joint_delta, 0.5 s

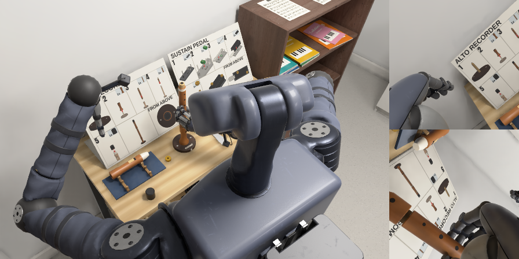R joints 72 53 -122 99 -87 -47 69, 593 -191 939, 100 3 5, -3 100 -1, 21, tips 15 28 124, 22 64 126, 4 64 125, -13 64 122, -28 60 109. L joints 63 28 -37 115 42 -115 49, 535 145 1136, 0 0 -100, -100 0 0, 96, tips 15 12 123, 21 -106 124, 4 -106 125, -13 -107 122, -28 -104 102. Torso joints 736. Camera -166 257 1813, 56 -37 -74, -55 -83 0

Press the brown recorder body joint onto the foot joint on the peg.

R479484499471489487513485t502530488i498483494m501490496r500496499l500500500 L501499499496499502499500
